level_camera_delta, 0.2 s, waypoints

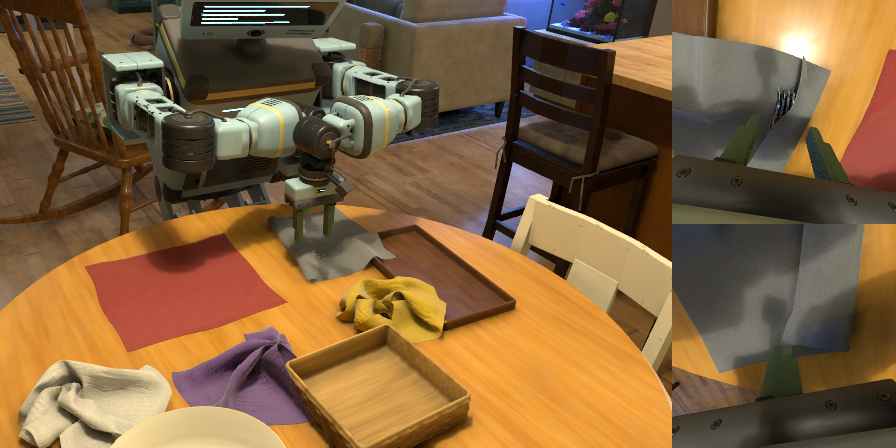R -42 682 1374, 1 100 0, -86 1 -50, 0. L -15 651 1191, 0 100 0, -87 0 -50, 55. Base. Camera 717, 2 47 88, 100 -5 0

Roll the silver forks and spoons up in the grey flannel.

R502498500500500500501 L505498500500500500500 B500500500
